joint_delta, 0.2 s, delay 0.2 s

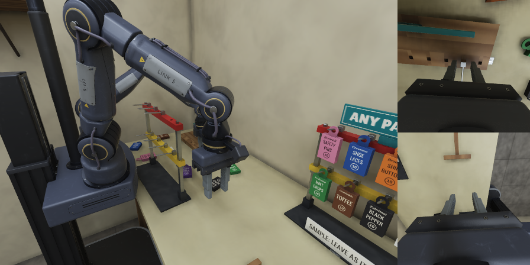R joints 22 6 -27 102 -12 58 -136, 293 -510 224, 0 0 -100, -100 -5 0, 40. L joints -22 65 -7 73 -18 49 31, 558 24 50, 2 1 -100, 0 -100 -1, 34. Torso joints 511. Base. Camera 49 -870 559, 44 81 -38, 87 -49 -2

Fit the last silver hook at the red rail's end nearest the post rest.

L502508498503499485502500 B500500500
